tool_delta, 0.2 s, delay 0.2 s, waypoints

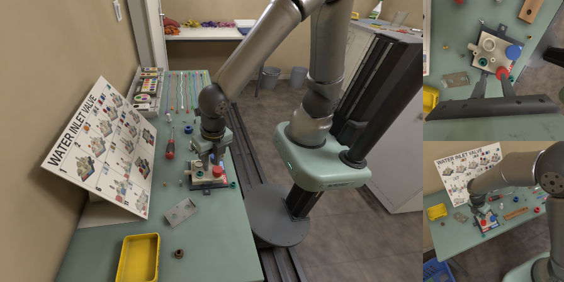R 11 461 404, -1 100 -1, 83 1 55, 31. Base. Camera 1379, 2 67 74, 100 -3 0

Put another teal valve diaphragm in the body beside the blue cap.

R457548520499500426500 B500500500
